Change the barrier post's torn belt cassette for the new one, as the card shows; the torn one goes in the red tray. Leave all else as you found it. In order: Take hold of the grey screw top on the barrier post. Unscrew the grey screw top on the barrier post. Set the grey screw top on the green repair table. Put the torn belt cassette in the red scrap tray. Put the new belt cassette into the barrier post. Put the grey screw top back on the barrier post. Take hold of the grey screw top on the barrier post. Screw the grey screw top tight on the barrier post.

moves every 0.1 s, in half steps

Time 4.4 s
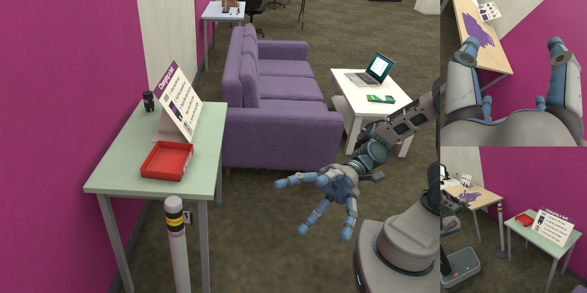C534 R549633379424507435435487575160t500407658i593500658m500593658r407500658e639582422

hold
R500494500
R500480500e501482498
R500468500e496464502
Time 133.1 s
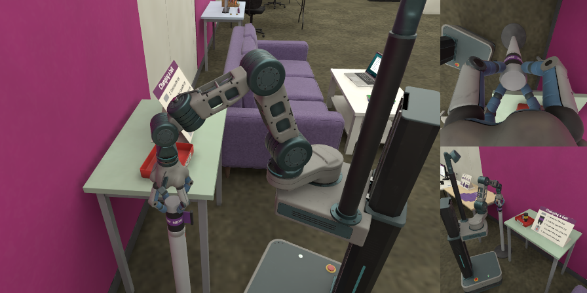C534 R461672424500600500441500581048t500466656i533500656m500534657r466500657e524574438

R502498501500620500500
R502498501500620500500t500518493i473500488m500471486r529500486
R502498501500620500500t500514495i478500491m500477490r524500490
R502498501500622500500t500506498i491500497m500491497r509500497
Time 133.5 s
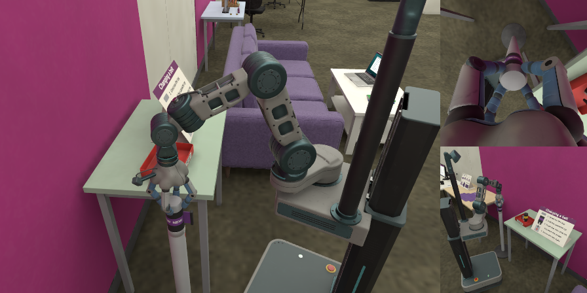C534 R461672424500600500525500597048t500466656i534500656m500534657r466500657e524574436

R502498501500616500500t500499500i501500500m500501500r499500500
R502498501499576502500t500497500i503500500m500503500r497500500
R500498500499530502500t500496500i505500500m500505500r496500500
Rt500492500i509500500m500509500r492500500
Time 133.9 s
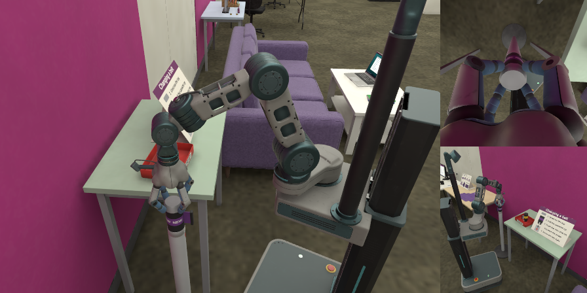C534 R461672424500600499574501567055t500462657i537500657m500537657r462500657e525575434

hold
Rt500496501i505500501
R502500501500476500500
R500500500500432500500
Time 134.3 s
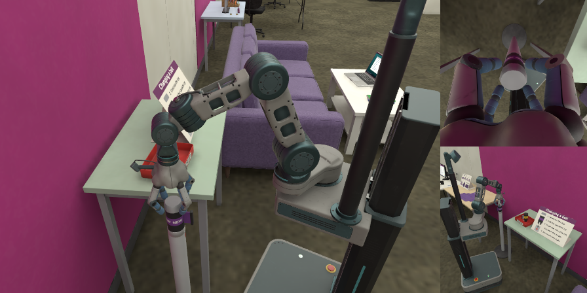C534 R461672424500600499569501572069t500456657i544500657m500544657r456500657e525575435

R500500500500396500500
R500500500500384500500
R500500500500382500500
R500500500500382500500
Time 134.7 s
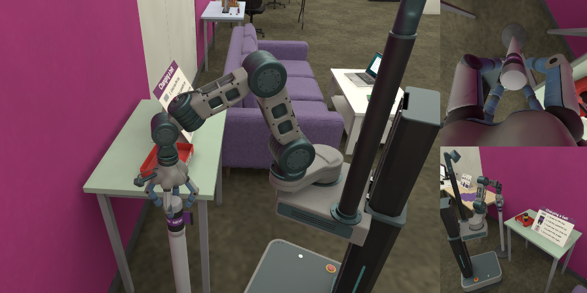C534 R461672424500600500495500600069t500456658i545500658m500544657r456500657e524574437

R500500500500382500500e498500506
R500500500500382500500
R500500500500382500500
R500500503500382500500
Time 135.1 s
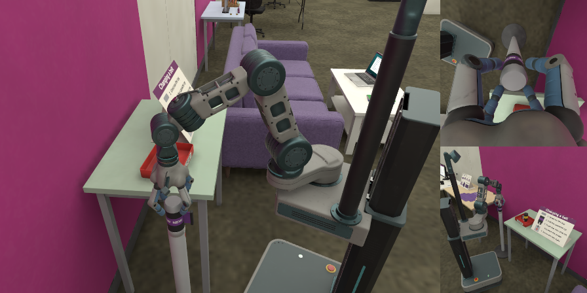C534 R461672424500600500420500560069t500456658i545500658m500544657r456500657e523574439

R500500503500382500500
R501498498500382500500
R500498500500382500500
R500500500500384500500
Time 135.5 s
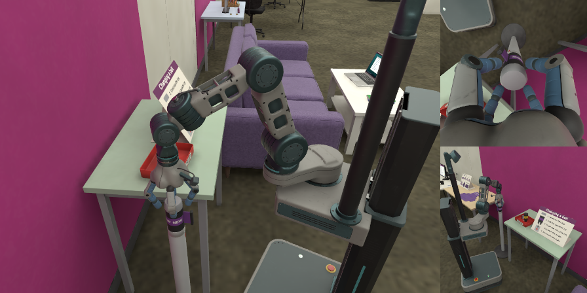C534 R461672424500600500403500477069t500456658i545500658m500544657r456500657e522573443

R500500500500384500500
R500500500500382500500
R500500500500382500500
R500500500500382500500
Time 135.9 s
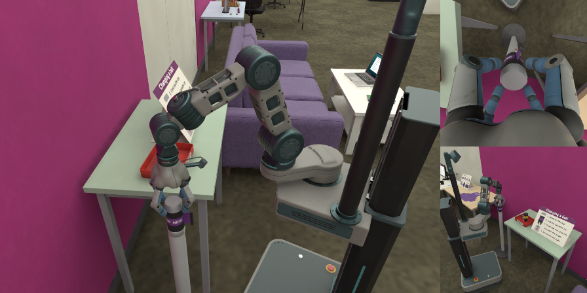C534 R461672424500600500455500411069t500456658i545500658m500544657r456500657e521573447

R500500500500382500500
R502500501500382500500
R502500501500382500500
R500500500500382500500
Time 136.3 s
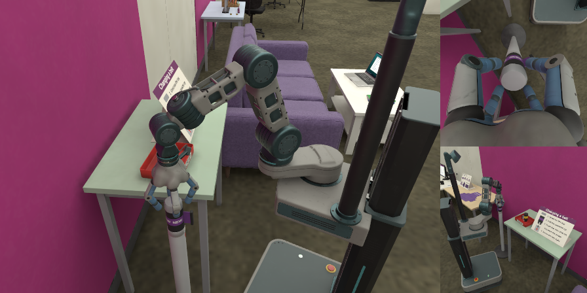C534 R461672424500600500540500408069t500456658i544500658m500544657r456500657e520574450

R500500500500384500500t500502500i497500500m500498500r502500500e499502507
R500500500499384502500t500506498i492500498m500492498r508500498
R501498498499382502500t500509500i491500500m500491500r509500500
R500498500500382500500t500504500i496500500m500491500r509500500
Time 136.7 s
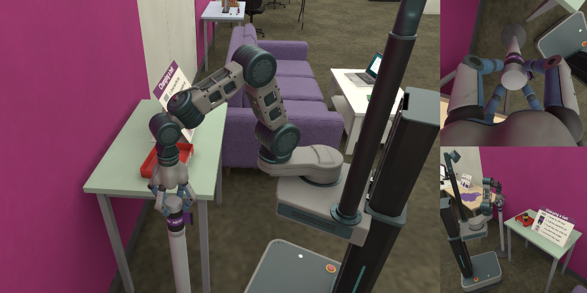C534 R461672424500600499596500471058t500462657i538500657m500539656r461500656e519574453

R499500502500404500500t500503501i497500501m500498501r503500501
R500500500500450500500t500499500i496500500m500497500r498500500
Rt500510497i485500495m500486495r514500495
Rt500520491i470500486m500470486r530500486
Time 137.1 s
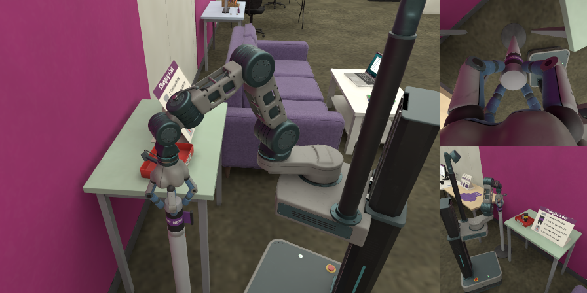C534 R461672424500600500599500515051t500464657i534500657m500534657r465500657e519575454

Rt500526488i463500480m500463480r538500480
R500498500499520502500t500527487i459500476m500460477r541500477
R500498500500564500500t500528486i459500475m500459475r542500475
R500498500500598500500
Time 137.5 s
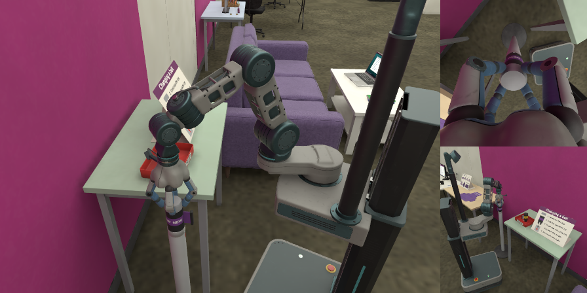C534 R461672424500600499600500494047t500467656i533500656m500533656r467500656e519575454

R500498500502610501500i459500475m500459475
R500498500502612501500r542500475
R500498500500612500500
R500498500500612500500
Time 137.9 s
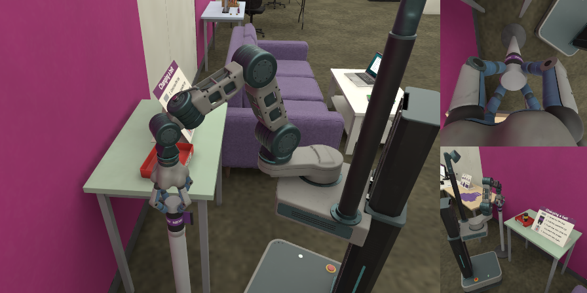C534 R461672424500600500564500423047t500467656i533500656m500533656r467500656e520574451

R500498500502610501500
R500498500502610501500e506496478
R500498500500612500500
R500498500500612500500
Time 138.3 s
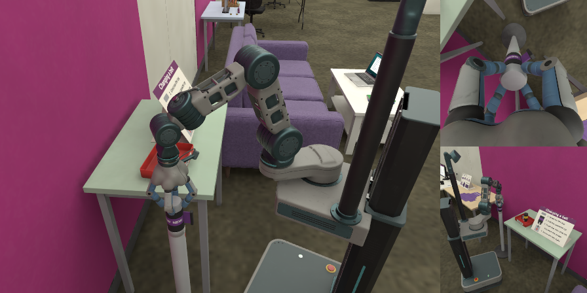C534 R461672424500600500487500401047t500467656i533500656m500533656r467500656e521573448

R499498502500612500500
R502498501501612498500
R502498501501610498500
R502498501500610500500
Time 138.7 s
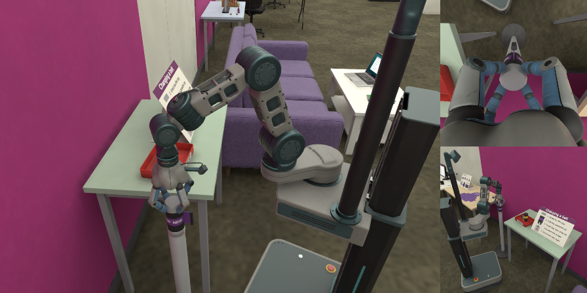C534 R461672424500600500418500442047t500467656i533500656m500533656r467500656e522573444

R502498501500612500500
R502498501500612500500
R502498501501610498500
R502498501498610499500
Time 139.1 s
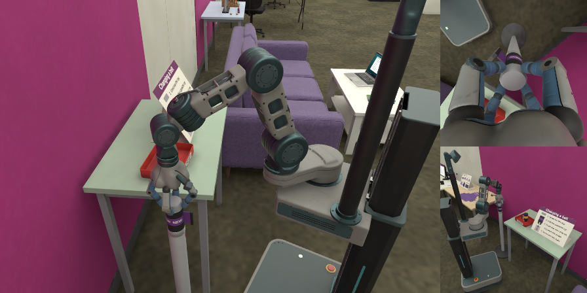C534 R461672424500600501402500521047t500467656i533500656m500533656r467500656e522574441

R502498501498612499500e506502481
R502498501500600500500
R502498501500578500500
R502498501500560500500
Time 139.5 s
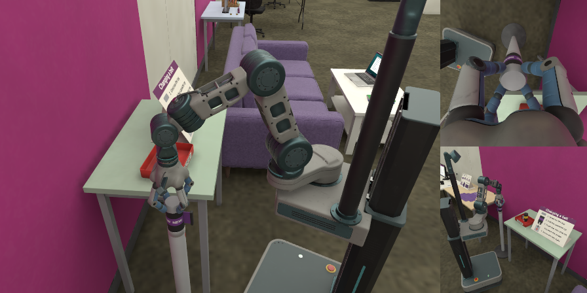C534 R461672424500600500440500580047t500467656i533500656m500533656r467500656e523574438

R502498501500554500500
R502498501500552500500
R502498501498552499500
R502498501498552499500
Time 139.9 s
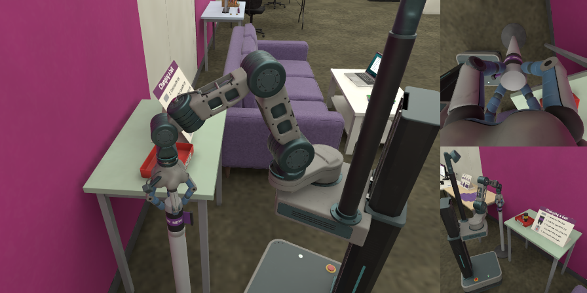C534 R461672424501600500475500597047t500467656i533500656m500533656r467500656e524574437

R502498501500554500500
R503498500500554500500
R503498500500556500500t500527487i458501475m501459475r542501475
R502498501499550502500
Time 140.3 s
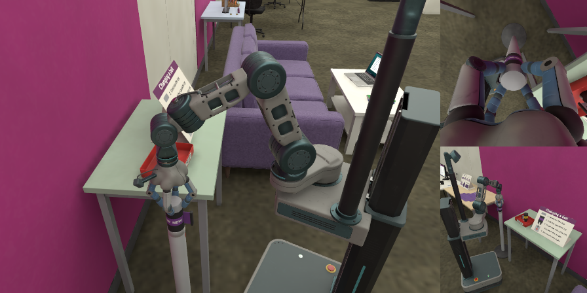C534 R461672424501600500512500599047t500467656i533500656m500533656r467500656e524574436

R500498500499538502500
R502500501500498500500
Ri458501474m501458475r542501475
hold
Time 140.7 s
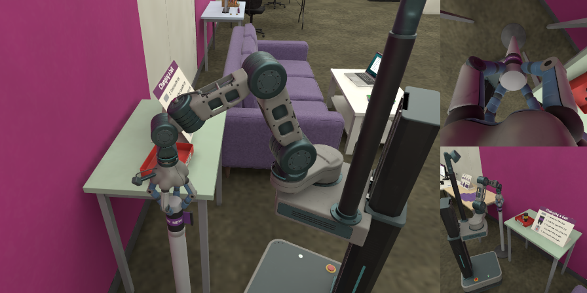C534 R461672424500600500517500598047t500467656i533500656m500533656r467500656e524574436

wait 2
Rt500523490i463501480m501464480r537501480
Rt500510497i483501494m501484494r517501494
Rt500499500i501500500m500501500r499500500
Rt500497500i503500500m500503500r497500500
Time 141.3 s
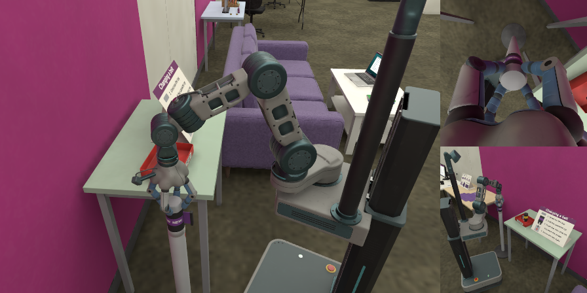C534 R461672424500600500519500598049t500465656i534500657m500534656r466500657e524574436

Rt500496500i504500500m500504500r496500500
R500500500t500497500i503500500m500504500r496500500
hold
Rt500498500i503500500m500503500r497500500
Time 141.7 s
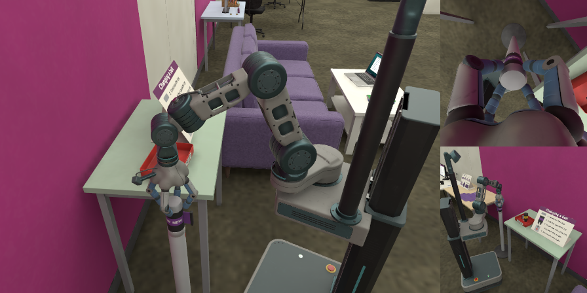C534 R461672424500600500519500598058t500461656i538500657m500538656r461500657e524574436

R500498500t500496501i505500501m500505501r496500501
R500478500t500484501i517500501m500517501r484500501
R500454500t500481501i519500501m500519501r481500501
R503438500498500509500i515500500r485500500
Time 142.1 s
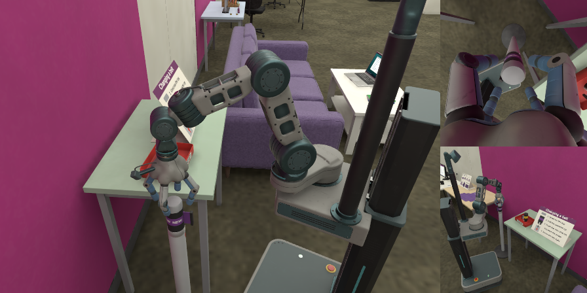C534 R461666424499600500518500598091t500444658i554500658m500554658r445500658e526574436

R506434502494500516500
R511440502492500525500
R514452505491500529500
R519460506489498530500m500501500
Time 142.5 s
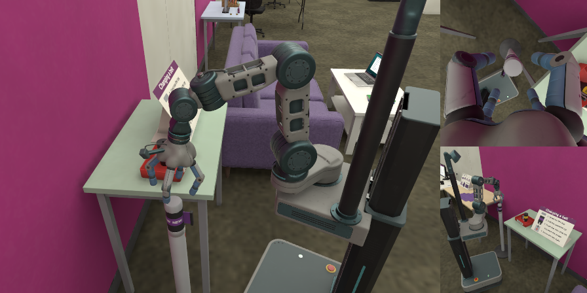C534 R463654425480598493517510598099t500441658i559500658m500559658r441500657e541569439

R523464510489500530500
R528468511491500532500
R533470511489500530500
R533474511492500525500
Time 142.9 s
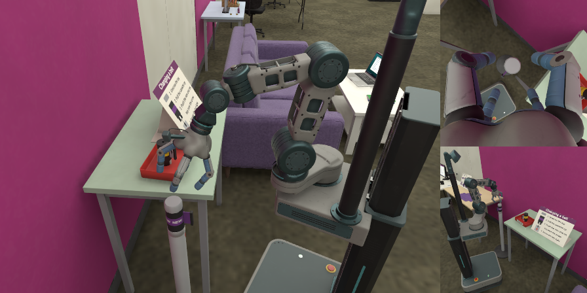C534 R469647427458590486514521597099t500441658i559500658m500559658r441500657e563570441

R530480511494500519500
R519488506496500510500
R509496502
R500500503500500500500
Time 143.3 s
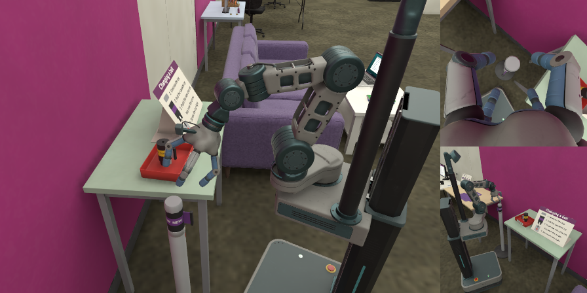C534 R472645428452586484512524596099t500441658i559500658m500559658r441500657e573572440

hold
hold
R500500500
hold
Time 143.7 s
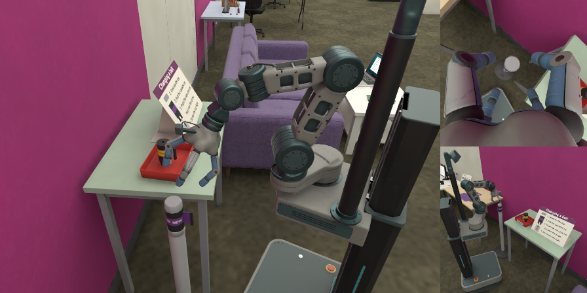C534 R472645428452586484512524596099t500441658i559500658m500559658r441500657e573572440

hold
hold
hold
hold
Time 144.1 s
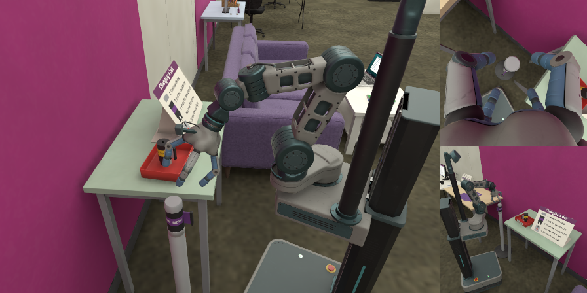C534 R472645428452586484512524596099t500441658i559500658m500559658r441500657e573572440

done
